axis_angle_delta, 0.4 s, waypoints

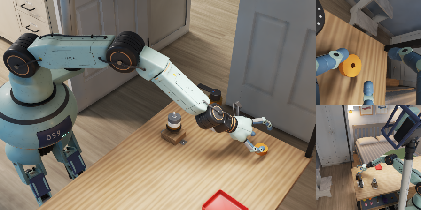R 638 510 74, 40 72 -57, 89 -17 42, 70, tips 0 -43 146, 38 22 146, -37 22 147. Base. Camera 1133 -479 1084, -56 53 -64, 69 72 0

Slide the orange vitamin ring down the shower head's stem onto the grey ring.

position: 1.1 1.4 -4.2; rotation: 0.99 -0.01 -0.11 0.3; gripper: 7.0; thumb: 0.0 -0.1 0.0; index: -0.1 -0.1 0.0; middle: 0.1 0.0 0.0
